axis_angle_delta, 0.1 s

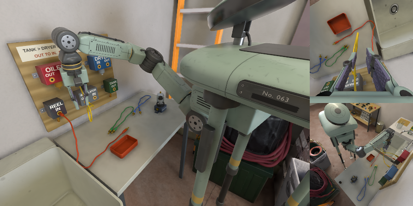R 553 391 277, 12 1 -99, 8 100 2, 27. Base. Camera -76 476 577, 70 -52 -49, -60 -80 -1

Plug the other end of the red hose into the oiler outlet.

position: -3.7 -4.6 -0.7; rotation: 0.02 0.10 -0.99 14.1
base: 0.0 0.0 0.0
